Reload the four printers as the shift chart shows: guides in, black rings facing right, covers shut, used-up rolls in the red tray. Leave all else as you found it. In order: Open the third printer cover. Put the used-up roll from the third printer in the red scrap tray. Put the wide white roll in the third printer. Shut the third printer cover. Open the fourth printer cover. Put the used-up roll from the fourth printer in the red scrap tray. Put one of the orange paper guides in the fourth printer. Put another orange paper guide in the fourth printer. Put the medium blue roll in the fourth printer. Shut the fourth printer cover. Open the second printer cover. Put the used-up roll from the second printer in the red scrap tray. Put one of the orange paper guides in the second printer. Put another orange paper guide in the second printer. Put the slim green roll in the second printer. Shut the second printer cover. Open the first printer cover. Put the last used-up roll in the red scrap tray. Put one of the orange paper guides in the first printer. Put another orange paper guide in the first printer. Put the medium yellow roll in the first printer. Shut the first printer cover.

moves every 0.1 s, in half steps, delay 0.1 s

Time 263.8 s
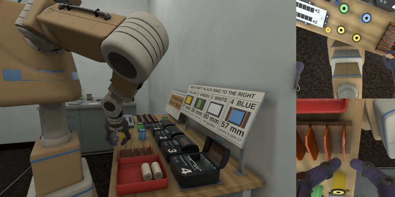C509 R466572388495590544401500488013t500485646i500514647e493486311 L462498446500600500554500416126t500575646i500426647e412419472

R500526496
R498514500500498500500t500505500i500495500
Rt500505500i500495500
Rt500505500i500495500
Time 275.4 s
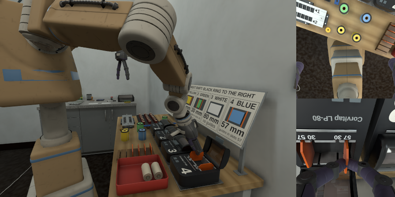C509 R547571371540590517479491597000t500494645i500507646e498477317 L462498446500600500554500416126t500575646i500426647e412419472

R498508500
R496508500t500512494i500479489
R496506500t500499500i500499500
R498502502t500498500i500502500
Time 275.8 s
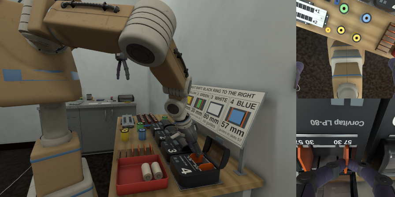C509 R547574371540590517479491597000t500494645i500507646e498478318 L462498446500600500554500416126t500575646i500426647e412419472

Rt500497500i500504500
Rt500495500i500506500
Rt500493500i500506500
Ri500504500
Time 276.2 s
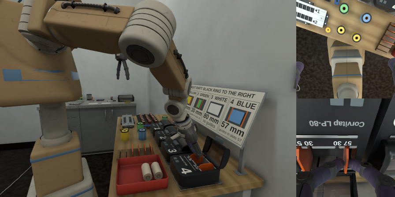C509 R547574371540590517479491597008t500488645i500512646e498478318 L462498446500600500554500416126t500575646i500426647e412419472

hold
R494486499t500500501
R488468499500498498500t500500501i500502501
R488464499
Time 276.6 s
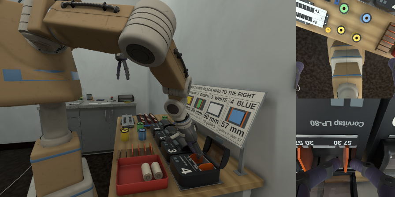C509 R546572371541590518478491597013t500485646i500514646e498477316 L462498446500600500554500416126t500575646i500426647e412419472

Re491514487
R496492500i500499500e489532491
Ri500499500e485540488
Re485542492
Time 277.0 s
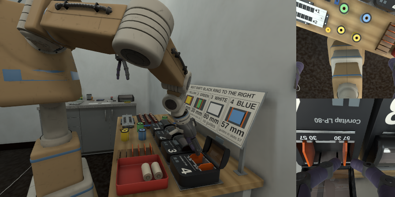C509 R545569371541590518478491597013t500485646i500515647e495481313 L462498446500600500554500416126t500575646i500426647e412419472

Re485540494
Re486538498
Re484540500
Re484542502
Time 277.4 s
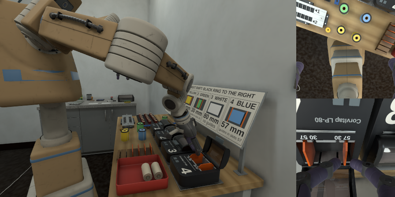C509 R545569371541590518478491597013t500485646i500514647e493487312 L462498446500600500554500416126t500575646i500426647e412419472

Re481542504
Re481544506
Re479546510
R498496502e478550514
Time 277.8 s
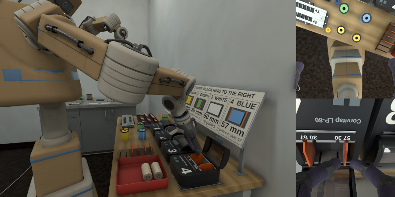C509 R545569371541590518478491597013t500485646i500514647e488498312 L462498446500600500554500416126t500575646i500426647e412419472

Re476550517
Re474552521
Re473550527
Re472550531
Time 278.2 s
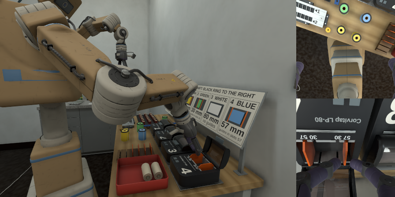C509 R545569371540590518478490597013t500485646i500514647e482508316 L462498446500600500554500416126t500575646i500426647e412419472

R498496502498500498500e474548537
Re473548541
Re471544547
R498494500e472540551
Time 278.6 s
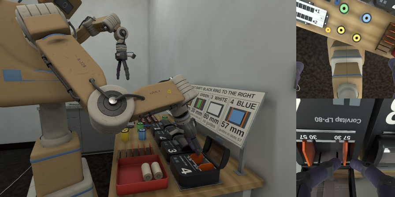C509 R545569371541590518477491597013t500485646i500514647e478516321 L462498446500600500554500416126t500575646i500426647e412420472

Re472536553
R496496500t500498500i500502500e472534555
R470496495494492495500t500486500i500514500e464530532
R439494485489478491500t500480500i500521500e464520480
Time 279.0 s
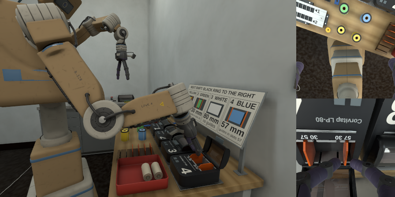C509 R545569370540590518477491597015t500484646i500515647e471524332 L462498446500600500554500416126t500575646i500426647e412419472

R417492485480458484500e466500424
R408494496472438479500e476478391
R409496520466424476500e494458393
R409496538460416475500e511452417
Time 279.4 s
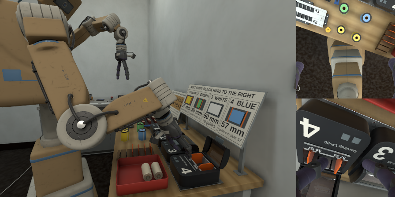C509 R527569369547586518440516579053t500465646i500535647e463523315 L462498446500600500554500416126t500575646i500426647e412420472

R418490551457414473500e518470464
R427486558455414473500e518492504
R446486552462430476500e516504522
R465486540474452483500e515506528
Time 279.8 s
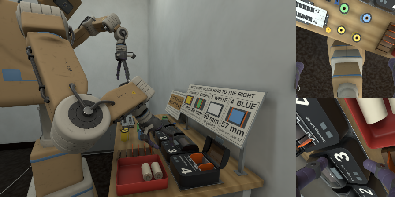C509 R513567380552583521415547525054t500465646i500535647e466520313 L462498446500600500554500416126t500575646i500426647e412420472

R477490528481468490500
R481490528485472490500e504514535
R482488532485472488500e444552550
R481492528481472488500e415564557
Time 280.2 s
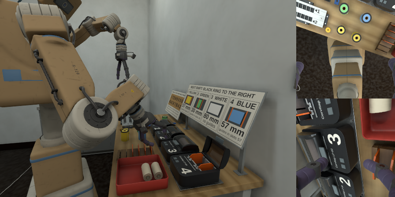C509 R510565386554581523416555503054t500465646i500535647e467522318 L462499446500600500554500416126t500575646i500426647e412420472

R472490537470458483500e435546557
R463482562457436473500e485518547
R461478580447424466500e524498539
R464478585444422464500e548488538
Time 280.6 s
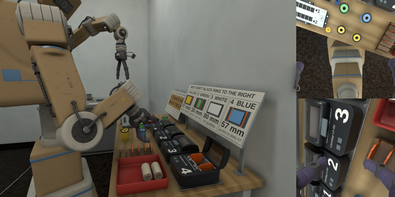C509 R503563398558578523437561452054t500465646i500535647e457531331 L462498446500600500554500416126t500575646i500426647e412420472

R467484583443424466500e557482547
R467486583441424465500e549482564
R466492585440424463500e544480579
R466500587439428465500e541476585
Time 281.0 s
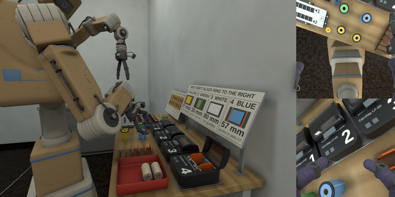C509 R497560416565572524490540409054t500465646i500535647e467528344 L462498446500600500554500416126t500575646i500426647e412420471

R467512583447438470500e539470587
R465524579453446475500e534462590
R467534561466462482500e529460580
R471542541479476488500e523462565
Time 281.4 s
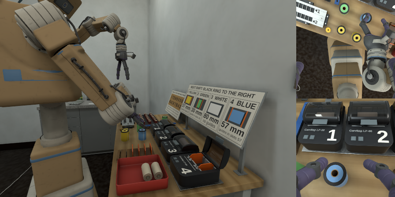C509 R491565432569568526531505405054t500465646i500535647e473521362 L462498446500600500554500416126t500575646i500426647e412419471

R482530518491488495500e514476540
hold
hold
hold
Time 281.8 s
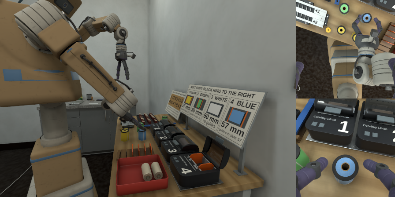C509 R489570434569567526536500407054t500465646i500535647e475518367 L462498446500600500554500416126t500575646i500426647e412419471

R498498500
hold
R496504500
R494524499
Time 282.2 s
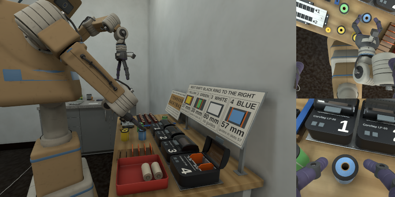C509 R489570434569567526536500407054t500465646i500535647e475518367 L462498446500600500554500416126t500575646i500426647e412420471

R492540499
R496546500
R498542498t500510500i500490500
R500524498500500500500t500503499i500496499
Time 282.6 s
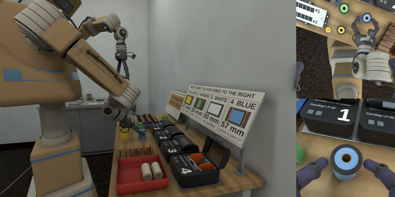C509 R488579434570567526536500407054t500465646i500535647e477513372 L462498446500600500554500416126t500575646i500426647e412420471

R498508498t500502500i500498500
R496500500t500501500i500498500
Rt500506499i500493499
Rt500511498i500486497
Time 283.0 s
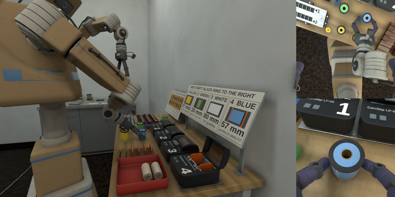C509 R489581434569567526536500407043t500470646i500530647e478511374 L462498446500600500554500416126t500575646i500426647e412419471

Rt500512497i500482495
hold
Rt500512497
hold
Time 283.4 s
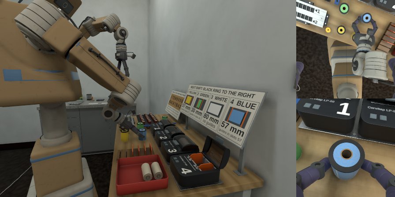C509 R489581434569567526536500407040t500472646i500528646e478511374 L462498446500600500554500416126t500575646i500426647e412420471

R498496498
hold
hold
hold
R503476492502502500500
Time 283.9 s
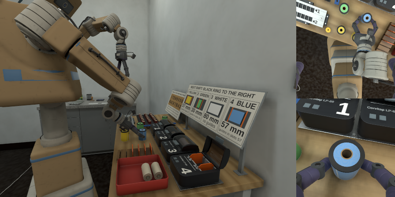C509 R489581434569567526536500407040t500472646i500528646e478511374 L462498446500600500554500416126t500575646i500426647e412420471

R512454479506504505500
R538440450520512516500
R563434420535522526500
R579436400550532538500
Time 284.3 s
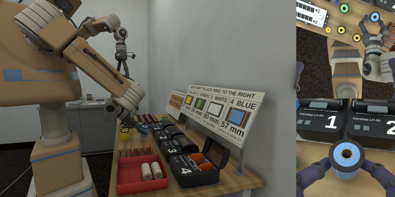C509 R496571425564570530527516405040t500472646i500528646e485512356 L462498446500600500554500416126t500575646i500426647e412420472

R584442393557540551500e597358330
R585450389560546561500
R584454393561546565500
R586458393559544565500
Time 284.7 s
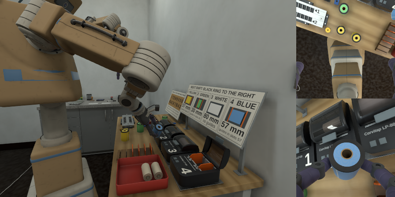C509 R511563405549577541490552415040t500472646i500528646e497492329 L462499446500600500554500416126t500575646i500426647e412419472

R589464391553544564500
R591476389549546568500
R593486386546546574500
R591500387538542573500
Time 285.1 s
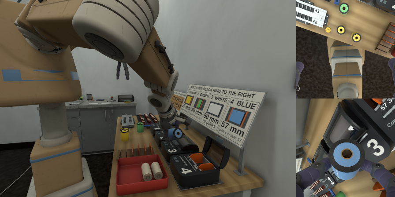C509 R531557380525577559433558453040t500472646i500528646e487476298 L462498446500600500554500416126t500575646i500426647e412419472

R587514391532540570500
R561528418524532553500
R536534450516520534500
R515524477506510517500
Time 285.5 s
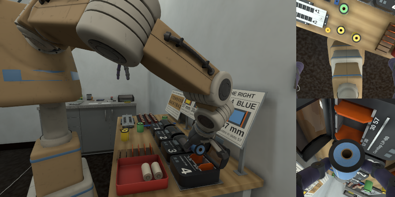C509 R545562364510572569408534479040t500472646i500528646e488479301 L462498446500600500554500416126t500575646i500426647e412419472

R503508494
hold
hold
hold
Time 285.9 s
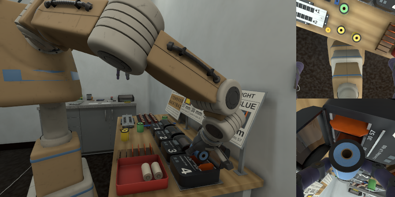C509 R546564362509571570406529482040t500472646i500528646e490482304 L462498446500600500554500416126t500575646i500426647e412419472

hold
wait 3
R496496502
R496496504500502498500
R498500504
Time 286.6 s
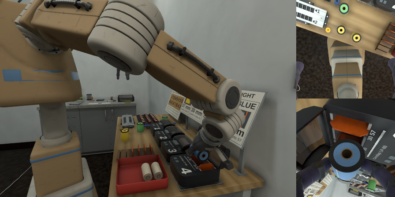C509 R546565362509571570406530482040t500472646i500528646e490482304 L462498446500600500554500416126t500575646i500426647e412419472

R498502502500500500500
R498506502500500502500
R500506502500500504500
R500508500
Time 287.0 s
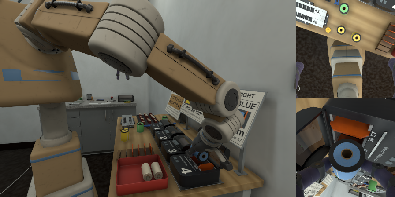C509 R546566363509571570406529482040t500472646i500528646e491483306 L462498446500600500554500416126t500575646i500426647e412419472

R500506502500500502500
R500506502500500502500
R502506500498500502500
R500506502498500504500
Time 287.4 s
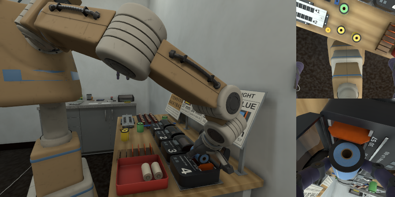C509 R547568363507571570405527482040t500472646i500528646e492485309 L462498446500600500554500416126t500575646i500426647e412419472

R500506502500500504500
R500508502499500506500
R500506500497502508500
R500504502497500506500t500506498i500491498
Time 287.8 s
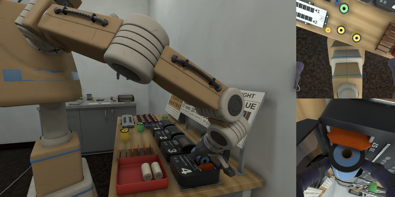C509 R548571363505572569405524482040t500472646i500528646e493486313 L462498446500600500554500416126t500575646i500426647e412419472

R498502504500500502500t500499500i500499500
R496502502t500498500i500502500
Rt500497500i500503500
hold
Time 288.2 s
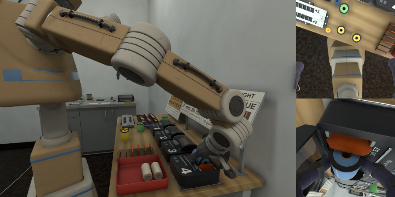C509 R549572363503573569404521482043t500470646i500529646e495488317 L462498446500600500554500416126t500575646i500426647e412419472

Rt500499500
hold
Ri500503500
R494494501
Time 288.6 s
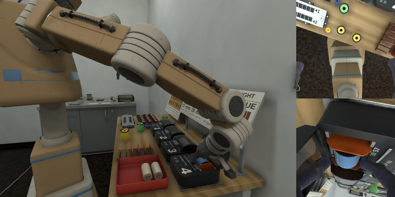C509 R549572363503573569404521482045t500469646i500530646e495488317 L462498446500600500554500416126t500575646i500426647e412419472

R490478499500502502500
R488462499498506504500t500506500i500495501
R490450501491522509500t500512500i500489500
R494446503484542516500t500512500i500489500e484456448
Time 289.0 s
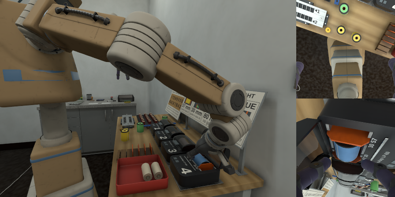C509 R548567363506575566402518488038t500474646i500528647e493483310 L462498446500600500554500416126t500575646i500426647e412419472

R501446506481562522500t500505500i500489500
R509448509481576524500t500504500i500495500
R517454510484584520500i500495500
R523458511486588517500t500504499i500497499
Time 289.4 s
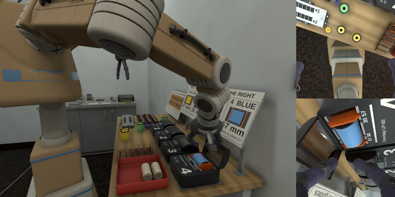C509 R550557364523584548407504537021t500481646i500519647e490476302 L462498446500600500554500416126t500575646i500426647e412420472

R527464511493588511500t500501500i500499500
R531468513497590506500i500499500
R535474514502590498500
R537480514505584494500
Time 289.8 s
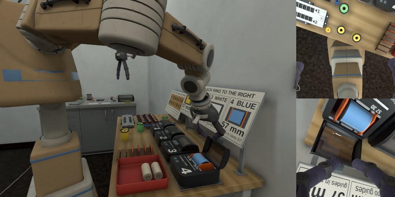C509 R558551365543587525447501585018t500482646i500517646e493476307 L462498446500600500554500416126t500575646i500426647e412420472

R537488512505568492500e526506553
R537496510503544492500e523506551
R535506510503524494500
R527518507
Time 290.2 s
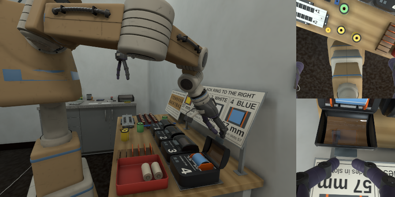C509 R565550367553584511479500598018t500482646i500517646e497477315 L462498446500600500554500416126t500575646i500426647e412419472

R512522503500502500500
R488520499498500502500
R456502493498500504500
R431488488499500506500
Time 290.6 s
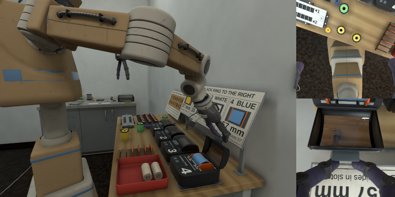C509 R565554367552585510481500598018t500482646i500517646e497480317 L462498446500600500554500416126t500575646i500426647e412419472

R419484485499500506500
R415496485499500508500
R415514485499500510500
R421528487499500510500
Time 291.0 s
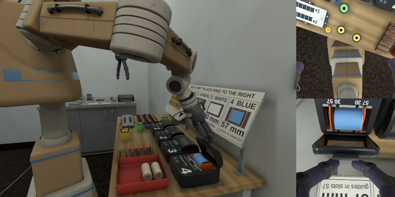C509 R549554364548587509482500598018t500482646i500517646e494478309 L462498446500600500554500416126t500575646i500426647e412419472

R431542488497498510500
R445546490497498508500
R460538494499500506500
R476524497
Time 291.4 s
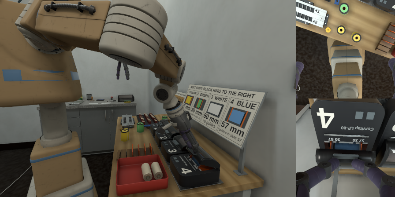C509 R538563362543590508481500598018t500482646i500517646e492481307 L462498446500600500554500416126t500575646i500426647e412419472

R486516498500500502500
R488514499
R488516499500500502500
R490514499500500502500
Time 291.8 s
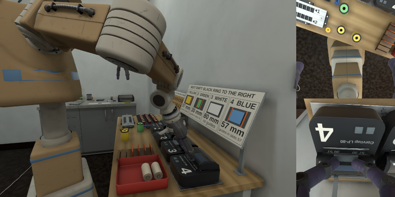C509 R536567361542590508481500598018t500482646i500517646e491482307 L462498446500600500554500416126t500575646i500426647e412419472

hold
hold
hold
R480488498500500496500
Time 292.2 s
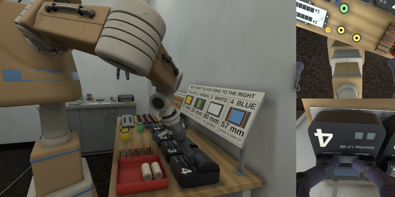C509 R535569361541591508481500598018t500482646i500517646e491483307 L462498446500600500554500416126t500575646i500426647e412419472

R459480491501500492500
R428484482504500480500
R408494476507498471500
R422500481507498473500
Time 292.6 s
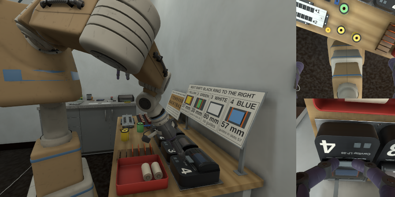C509 R522567358552584511481500598018t500482646i500517646e485482298 L462498446500600500554500416126t500575646i500426647e412419472

R451500489504500480500
R468502498506500485500
R477500491504500486500
R487496487
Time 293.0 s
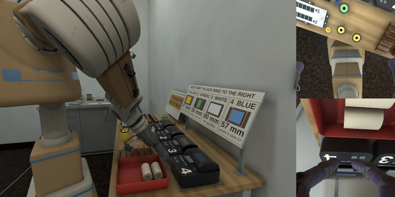C509 R515568356561578513481499598018t500482646i500517646e480483293 L462499446500600500554500416126t500575646i500426647e412420472

R497494490498500496500
R500496500500500498500
hold
hold
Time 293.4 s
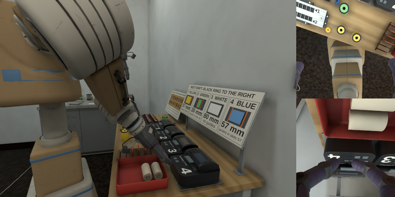C509 R515567355563577512481500598018t500482646i500517646e479483292 L462498446500600500554500416126t500575646i500426647e412420472

B501501500
B504507500
B509516500
B516527500
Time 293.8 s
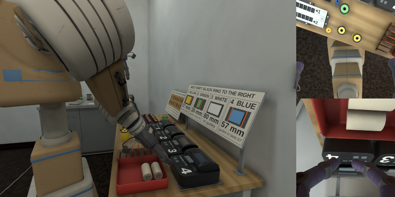C509 R515567358563577513481499598018t500482646i500517646e479484296 L462498449500600500554500416126t500575646i500426647e412420476

B522537500
B527547500
B530552501
B532556501
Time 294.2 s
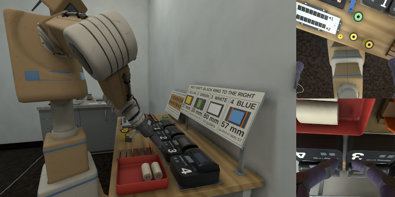C509 R514567380563577513481500598018t500482646i500517646e478484317 L461499471500600500554500416126t500575646i500426647e411420497

B534558500
B534557500
B532554501
B528548501
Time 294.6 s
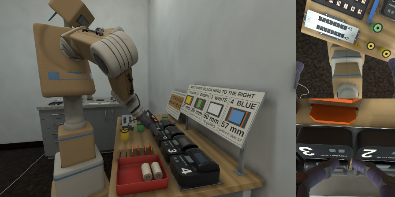C509 R513567404563577513481500598018t500482646i500517646e477484338 L460498495500600500554500416126t500575646i500426647e410420517

B523540500
B517530500
B511519500
hold
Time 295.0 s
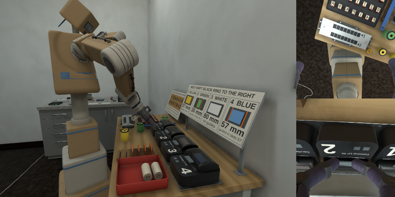C509 R512567422563577512481500598018t500482646i500517646e476483359 L458498513500600500555500416126t500575646i500426647e409419538

hold
hold
hold
hold
